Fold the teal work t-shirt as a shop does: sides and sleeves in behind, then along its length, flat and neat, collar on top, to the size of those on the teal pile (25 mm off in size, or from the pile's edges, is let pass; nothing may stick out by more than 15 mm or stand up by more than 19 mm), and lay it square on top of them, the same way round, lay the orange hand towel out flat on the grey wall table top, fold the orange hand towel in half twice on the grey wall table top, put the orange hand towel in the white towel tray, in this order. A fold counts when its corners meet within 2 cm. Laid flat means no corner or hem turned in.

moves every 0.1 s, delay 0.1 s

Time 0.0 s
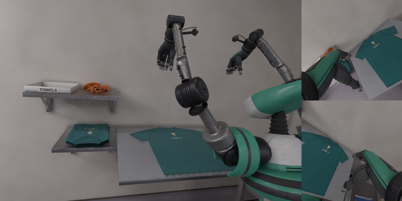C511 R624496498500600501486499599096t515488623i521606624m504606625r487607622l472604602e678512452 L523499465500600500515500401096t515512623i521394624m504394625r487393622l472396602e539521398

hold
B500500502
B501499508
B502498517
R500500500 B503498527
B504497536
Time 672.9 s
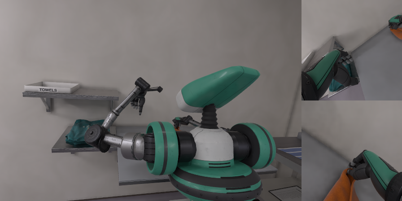C511 R567622604489587548481451585000t515538625i522551626m501551627r487547621l472549609e623594488 L488566496496598519522520404060t515491624i521416625m504416625r487416622l472413609e446585429

R502476489498499499500 L509500504501499494500m500501500e499497500
R503471486 L510501505501498493500m501500500l500502500e500498500
R503467484497499499500 L511501505501498492500t500495500i500502500m500501500r500501500l500501500e500498500
R503466483497499499500 L513502505501498491500t500498500m500502500r500502500l500501500e500498500
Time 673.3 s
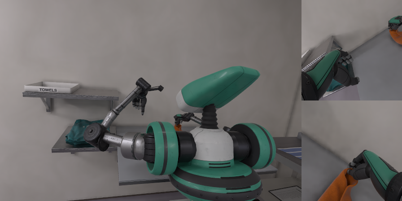C511 R568613600489588546480452585000t515538625i522551626m501551627r487547621l472549609e628592488 L491566497503598520526519405058t515490624i521417625m504417625r487416622l472415609e446583429

R503467482497499499500 L513503505502498491500t500496500i500502500m500501500e498497497
R504468482497499500500 L513502506502498491500t499500500m500502500l500501500e498496497
R504467482497499500500 L513502505502498491500t500497500i500502500m500501500e499499498
R504468481497499499500 L513503505502497491500t499500500i500501500m500502500r500501500l500502500
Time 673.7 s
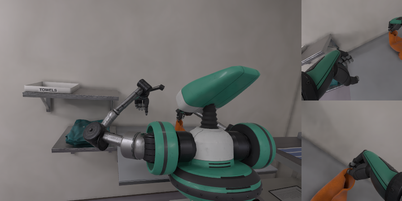C511 R569600593489590543478455587000t515538625i522551626m501551627r487547621l472549609e635588488 L497567500515596523530518406053t515487624i521419625m504418625r487418622l472416609e445582428

R503467480498498499500 L512504506502497491500t500496500i500502500m500501500l500501500
R504468480497498500500 L512504506502498491500t500500499i500501500m500502500r500502500l500501500
R504468479497498500500e511485498 L513504506502498490500t501500500l500501500
R504468479497499499500 L513504506502498490500t500501500i500501500m500502500r500502500
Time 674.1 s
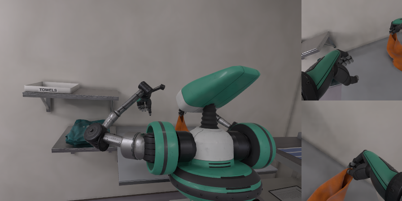C511 R571587585489591540476458588000t515538625i522551626m501551627r487547621l472549609e639584488 L502569503526593526536516408049t515484624i521421625m504420625r487419622l472417609e446584429

R504468478498499499500 L513504506502498490500l500501500
R504469478497498499500 L514505506502498490500m499500500l500502500
R504469477 L515505507503498490500t500495500i500502500m500501500r500501500
R504470477497498500500 L515505507503498490500t500498500m500502500r500502500
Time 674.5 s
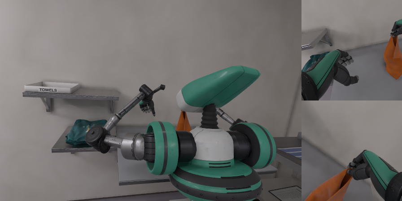C511 R573574576490592537474461589000t515538625i522551626m501551627r487547621l472549609e643578487 L508570505537588530541513410049t515485624i521421625m504421625r487421622l472419609e447587430

R504470477497498500500 L515505507503498490500t500496500i500502500
R504470477497498499500 L516505507503498490500t499500500l500501500
R505470476498498499500 L518506508503498490500t499500500m500501500
R505471475498498499500 L519506508503498489500t500501500r500501500l500502500
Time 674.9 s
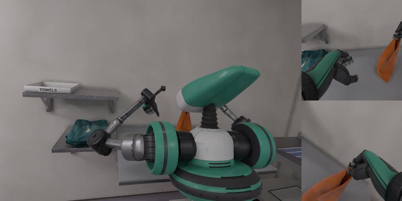C511 R575563566489593534472465589000t515538625i522551626m501551626r487547621l472549609e645573486 L514572509548580535545512411044t515482624i521423625m504423625r487423622l472420609e449592431

R505472475498498499500e505484497 L520507508503498489500t501500500i500501500m500501500
R504472474497498499500 L521507508503497489500i500501500r500502500
R504472474497497499500 L521507508504497489500t500495500i500502500m500501500l500501500
R504473474 L521506508504498490500t500498500m500501500l500501500
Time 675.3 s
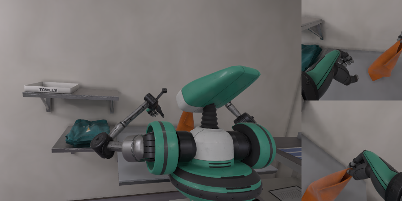C511 R577552556490594531469467589000t515538625i522551626m501551626r487547621l472549609e647568485 L523575513558571540549508413043t515482624i521424625m504424625r487424622l472422609e452597434

R504478478498498500500 L519506508503499491500t500497500i500502500m500501500
R503482482498498500500 L516505507503499493500t500501500i500501500e507509503
R502488488 L511504504502499495500e504506502
R501492492 L507502502501499497500i500499500e502504501
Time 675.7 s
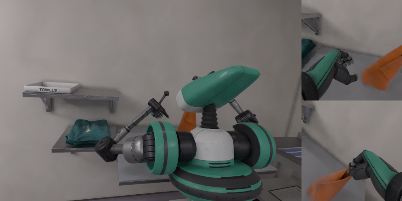C511 R579543547489595528466470589000t515538625i522551626m501551626r487547621l472549609e647564484 L531577517566561544552506415039t515480624i521426625m504425625r487425622l472423609e456602436

R500496496 L503501501501499498500
hold
hold
hold
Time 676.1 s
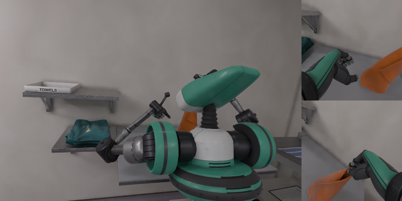C511 R579541545489595528465470589000t515538625i522551626m501551626r487547621l472549609e647562484 L533578517567558546553506415040t515481624i521425625m504425625r487425622l472423609e457603436

hold
hold
R500499499500499500500
hold
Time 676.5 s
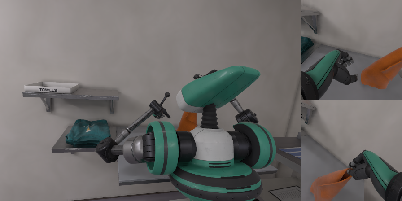C511 R579541545489595528465470589000t515538625i522551626m501551626r487547621l472549609e647562484 L533578517567558546553506415040t515481624i521425625m504425625r487425622l472423609e457603436

hold
hold
hold
hold
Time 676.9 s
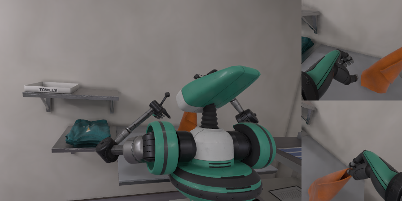C511 R579541545489595528465470589000t515538625i522551626m501551626r487547621l472549609e647562484 L533578517567558546553506415040t515481624i521425625m504425625r487425622l472423609e457603436

hold
hold
hold
hold
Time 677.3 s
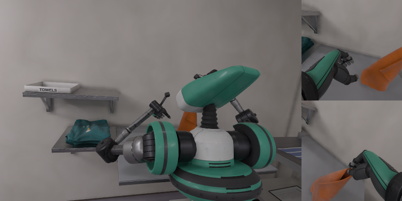C511 R579541545489595528465470589000t515538625i522551626m501551626r487547621l472549609e647562484 L533578517567558546553506415040t515481624i521425625m504425625r487425622l472423609e457603436

hold
hold
hold
hold
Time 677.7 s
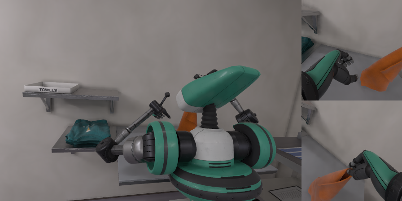C511 R579541545489595528465470589000t515538625i522551626m501551626r487547621l472549609e647562484 L533578517567558546553506415040t515481624i521425625m504425625r487425622l472423609e457603436

hold
hold
hold
hold
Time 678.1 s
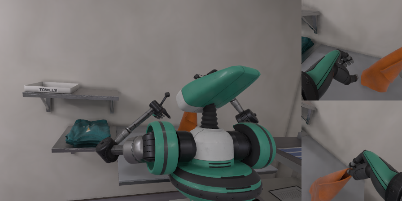C511 R579541545489595528465470589000t515538625i522551626m501551626r487547621l472549609e647562484 L533578517567558546553506415040t515481624i521425625m504425625r487425622l472423609e457603436

hold
hold
hold
hold
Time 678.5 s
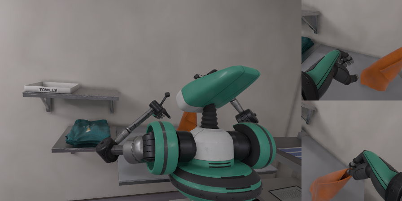C511 R579541545489595528465470589000t515538625i522551626m501551626r487547621l472549609e647562484 L533578517567558546553506415040t515481624i521425625m504425625r487425622l472423609e457603436

hold
hold
hold
hold
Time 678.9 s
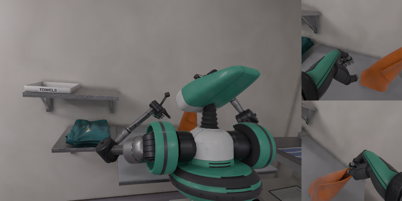C511 R579541545489595528465470589000t515538625i522551626m501551626r487547621l472549609e647562484 L533578517567558546553506415040t515481624i521425625m504425625r487425622l472423609e457603436

hold
hold
hold
hold
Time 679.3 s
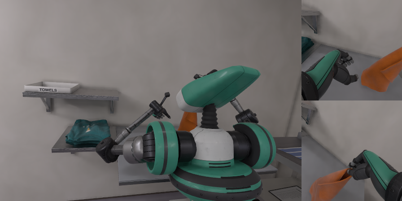C511 R579541545489595528465470589000t515538625i522551626m501551626r487547621l472549609e647562484 L533578517567558546553506415040t515481624i521425625m504425625r487425622l472423609e457603436

hold
hold
hold
hold
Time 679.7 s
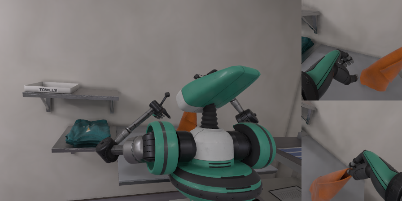C511 R579541545489595528465470589000t515538625i522551626m501551626r487547621l472549609e647562484 L533578517567558546553506415040t515481624i521425625m504425625r487425622l472423609e457603436

hold
hold
hold
hold
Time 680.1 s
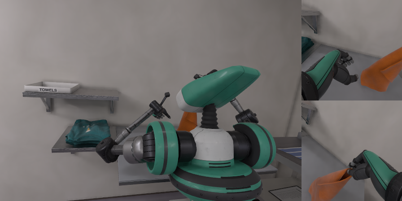C511 R579541545489595528465470589000t515538625i522551626m501551626r487547621l472549609e647562484 L533578517567558546553506415040t515481624i521425625m504425625r487425622l472423609e457603436

hold
hold
hold
hold
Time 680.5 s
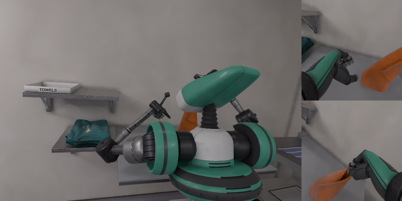C511 R579541545489595528465470589000t515538625i522551626m501551626r487547621l472549609e647562484 L533578517567558546553506415040t515481624i521425625m504425625r487425622l472423609e457603436

hold
hold
hold
hold
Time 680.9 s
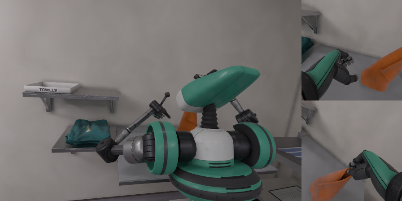C511 R579541545489595528465470589000t515538625i522551626m501551626r487547621l472549609e647562484 L533578517567558546553506415040t515481624i521425625m504425625r487425622l472423609e457603436

hold
R501500500
R501501500
R501503499 L500500500499500501500
R503506499 L500500500499501502500
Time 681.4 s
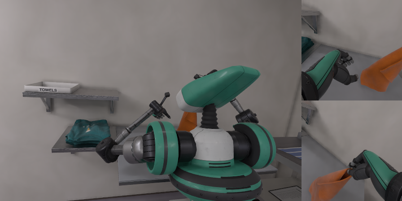C511 R579541545489595528465470589000t515538625i522551626m501551626r487547621l472549609e648563484 L533578517567558546553506415040t515481624i521425625m504425625r487425622l472423609e457603436

R505509499 L500500500499501503500t500501500
R507510499 L500500500498501504500
R509510498 L501501500497502505500t500502500i500499500m500499500r500499500l500499500
R512508498499500500500 L502502500497503506500t500501500
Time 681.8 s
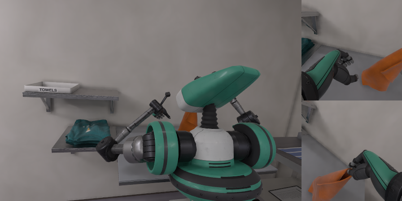C511 R581544544489595528465470589000t515538625i522551626m501551626r487547621l472549609e650565483 L532578517565562544552506415041t515481624i521425625m504425625r487425622l472423609e457602437

R514506498 L502503500497502506500t500502500i500498500m500498500r500498500l500498500
R518504498 L502503500497502507500t500501500
R520503498 L503505500496503508500t500502500l500498500
R522502498 L504506501496503509500t500501500i500499500m500499500r500499500l500499500
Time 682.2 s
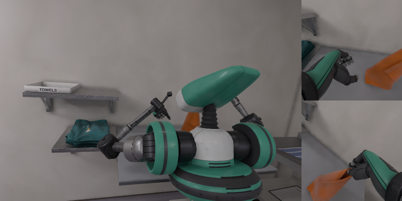C511 R587547544489596527465471589000t515538625i522551626m501551626r487547621l472549609e655568481 L533579517561569539549507413044t515483624i521424625m504423625r487423622l472421609e458600439

R523502498 L505507501496503509500t500502500i500499500m500499500r500499500l500499500
R523502498 L505507501496503509500t500501500i500499500m500499500
R523503498e516502488 L505508501496503509500t500502500i500498500m500498500r500498500l500499500
R521503498 L505507501496503508500t500501500m500499500l500499500
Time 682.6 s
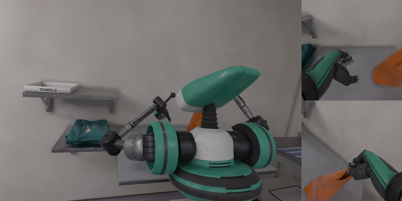C511 R596549544489596527465471589000t515538625i522551626m501551626r487547621l472549609e661570477 L534583518554578532544507410047t515484624i521423625m504422625r487422622l472420609e460597443

R521504498 L505508501496503508500t500501500m500498500r500498500l500498500
R519506498 L505507501496503508500t500501500i500499500m500499500
R519507498 L506508502496503509500t500502500i500499500m500499500r500499500l500498500
R519507498499500500500 L507508502497503509500m500499500l500499500
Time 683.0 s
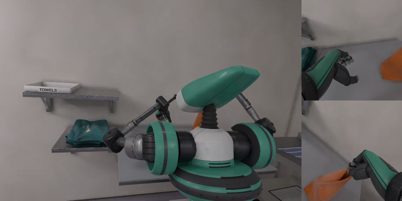C511 R604551543489596527465471589000t515538625i522551626m501551626r487547621l472549609e667571473 L536586518545585525539506408050t515485624i521421625m504420625r487420622l472418609e463595447

R519508498 L507509502497503508500i500498500r500499500l500499500
R518509498499500500500 L506509502497503508500m500499500
R518510498499500499500 L507508502497503508500t500501500m500499500r500498500l500499500
R517510498 L507508502497502508500r500499500
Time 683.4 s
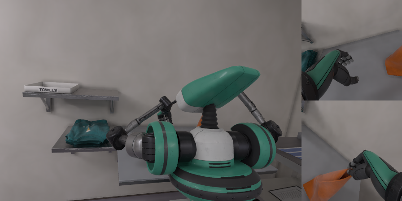C511 R612554543489596527465471589000t515538625i522551626m501551626r487547621l472549609e672573468 L538590519536591519535506406052t515487624i521419625m504420625r487419622l472417609e466592450

R517510498 L507508502498502508500i500499500m500499500r500499500l500499500
R517510498499500500500 L507508502498502507500
R516511498 L507508501498502507500t501501500m500499500r500499500l500499500
R515512499 L506508501498502507500
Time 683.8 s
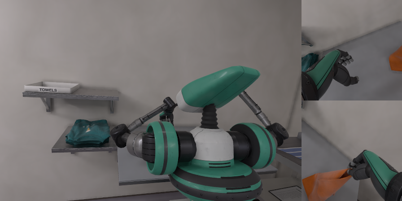C511 R619559542490596525465473589000t515538625i522551626m501551626r487547621l472549609e676574462 L540594520527595514531506405054t514487624i521418625m504419625r487418622l472416609e470591453

R515513499 L507508501498502507500t500501500i500499500m500499500
R515513498499500500500 L507508502498502507500t500501500
R515512498 L507508502498502507500m500499500r500499500
R515513499 L507507502498502506500t500501500
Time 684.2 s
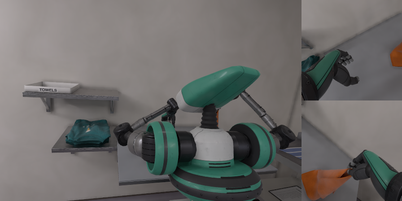C511 R625564542490596525464474590000t515538625i522551626m501551626r487547621l472549609e681575456 L543597520517598510528505404056t515488624i521418625m504418625r487417622l472415609e473589456

R514514499 L507507502498502506500l500499500e508493506
R514515499499500500500 L507507502498502506500
R513515498 L507507502498501506500
R513515499 L508507501498501506500
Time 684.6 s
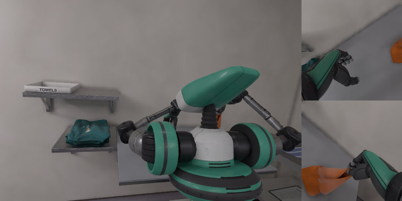C511 R631570542490597524464474590000t515538625i522551626m501551626r487547621l472549609e684574450 L545601521509599507525504403057t515489624i521417625m504417625r487417622l472414609e477587459

R512515498 L507507501499501505500
R511513499 L506506501499501504500
R508511499499500499500 L504505501499501504500i500499500
R505508500 L503502501
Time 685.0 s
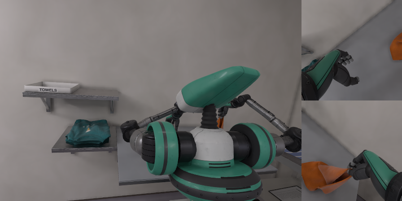C511 R635576541491597523464475590000t515538625i522551626m501551626r487547621l472549609e687573443 L548604522502600504523504403057t515489624i521417625m504417625r487417622l472414609e480586461

R503505500 L502502500
L501501500
R500500499
hold
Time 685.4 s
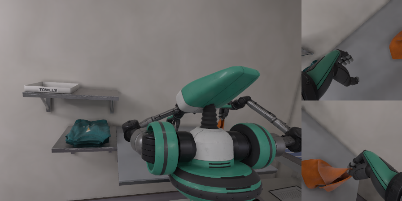C511 R637578541491597523464476590000t515538625i522551626m501551626r487547621l472549609e687572442 L549605522500600504522504403057t515489624i521417625m504417625r487417622l472414609e482586461

hold
hold
hold
hold
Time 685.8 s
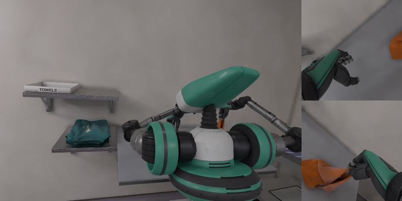C511 R637578541491597523464476590000t515538625i522551626m501550626r487547621l472549609e687572442 L548605522500600504522504403057t515489624i521417625m504417625r487417622l472414609e482586461

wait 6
R499499499 B500499500
R497499499 B500497500
R495499498 L501499499500500501500 B500495500
R494500498 B500493500
R493500498 L501500500 B500491501
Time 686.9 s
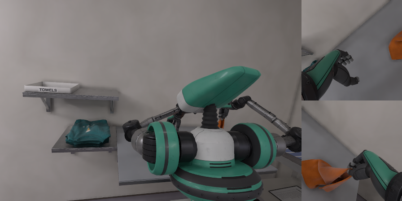C511 R637578541492597523464476590000t515538625i522551626m501550626r487547621l472549609e688572442 L550604522499600504522504403057t515489624i521417625m504417625r487417622l472414609e483586462

R491500498 B500490501
R489500497 B501489501
R488499496 B501488500
R487499496 B500486501
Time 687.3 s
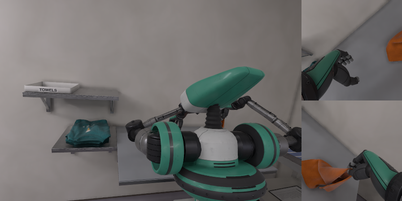C511 R637578541491597523464476590000t515538625i522551626m501550626r487547621l472549609e692573444 L554605524499600504523504403057t515489624i521417625m504417625r487417622l472414609e487586462

R486500497 B500485501
R485500495 B500484501
R484500496 B501483500
R484500496 B500483500
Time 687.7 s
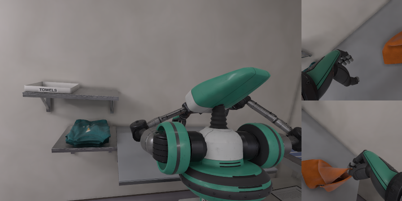C511 R637578541491597523464476590000t515538625i522551626m501550626r487547621l472549609e696574448 L559605525499600504523504403057t515489624i521417625m504417625r487417622l472414609e492586464

R484499496 B501482501
R484499495 B500482501
R483498495e498500506 B501482501
R483500496e497500507 B500483501
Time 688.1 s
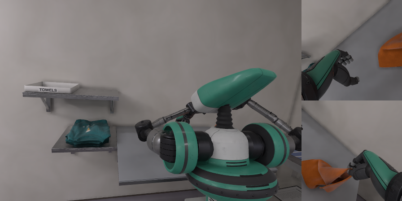C511 R637578541491597523464476590000t515538625i522551626m501550626r487547621l472549609e702575453 L566605527499600503523504403057t515489624i521417625m504417625r487417622l472414609e499586465

R484499495e496501508 B501483501
R484501496 B500483501
R485499496 B500484500
R486500496 L500499500 B500485501
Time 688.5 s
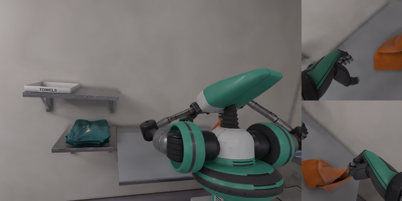C511 R636578541491597523463476590000t515538625i522551626m501550626r487547621l472549609e707576458 L572605528499600503523504403057t515489624i521417625m504417625r487417622l472414609e506585467

R487499495 B501486501
R488499496500501500500 B501487501
R489499498 B500489500
R491499498 B500491500
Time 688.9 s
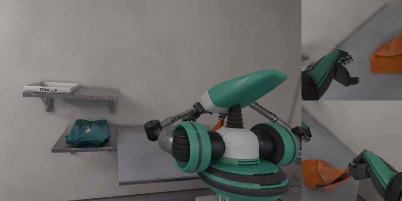C511 R637578541491597523464476590000t515538625i522551626m501550626r487547621l472549609e711577463 L577604530499600503523504403057t515489624i521417625m504417625r487417622l472414609e511585468

R492499497 B500492500
R493499497 B500493500
R495500499 B500495500
hold
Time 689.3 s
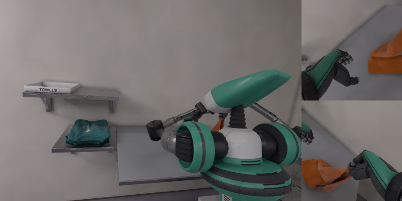C511 R637578541491597523464476590000t515538625i522551626m501550626r487547621l472549609e712577466 L580604530499600503523504403057t515489624i521417625m504417625r487417622l472414609e514585469

hold
hold
R499499499
hold
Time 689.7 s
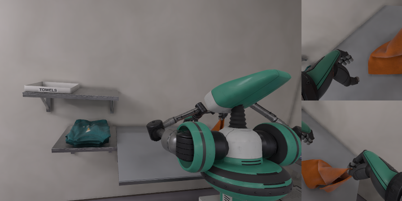C511 R637578541491597523464476590000t515538625i522551626m501550626r487547621l472549609e713578467 L581604530499600504523504403057t515489624i521417625m504417625r487417622l472414609e515585469

hold
hold
hold
Li500501500
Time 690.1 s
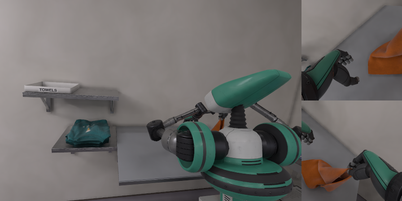C511 R637578541491597523464476590000t515538625i522551626m501550626r487547621l472549609e713578467 L581604530499600503523504403057t515489624i521417625m504417625r487417622l472414609e515585469

L503501500500498500500
L506504501500496500500t500499500r500501500l500502500
L512510503499493500500i500501500m500501500e512496505
L516515505499491499500t500498500i500502500m500502500r500502500l500502500e516491507
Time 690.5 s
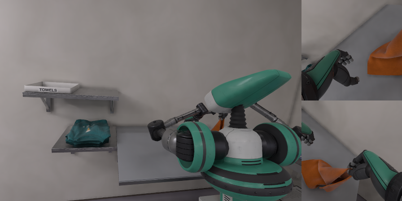C511 R637578541491597523464476590000t515538625i522551626m501550626r487547621l472549609e713578467 L582606531499600503527504404057t515489624i521417625m504417625r487417622l472415609e516585469

L518521505499490499500t500496500m500501500e517488507
L518526505499491499500t500498500m500502500l500501500e518494506
L516530504499493500500t500496500i500502500e518503504
L514532503500495500500t500501500i500501500m500501500e516512502
